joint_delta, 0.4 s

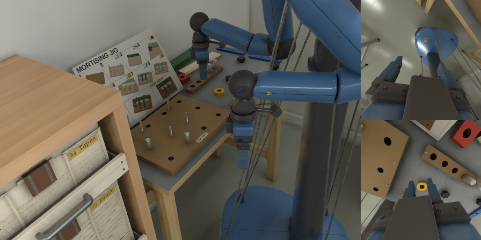R joints 20 -18 125 1 -108 -30, 304 -294 900, 0 1 -100, 18 -98 -1, 34. L joints 1 -51 145 0 -94 -1, 139 216 925, 0 0 -100, 0 -100 0, 94. Torso joints 756. Base. Camera 137 976 1596, 18 -79 -58, -98 -15 -11

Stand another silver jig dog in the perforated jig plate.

R715581422492502249500 B500500500
